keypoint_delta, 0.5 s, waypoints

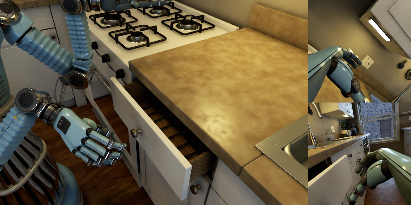R -107 469 415, 71 64 30, 51 -17 -84, 64, tips 16 48 128, 25 127 127, 6 128 127, -11 130 122, -27 132 106. L -4 177 697, 65 9 -75, -75 13 -64, 108, tips 16 -23 126, 25 -155 127, 7 -155 127, -11 -156 122, -28 -156 103. Camera 565, 0 63 78, 100 0 0

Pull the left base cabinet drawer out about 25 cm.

R510527553488510501493514493t500501500i500502500m500500500r500500500l500500500 L500500500500500501500500500
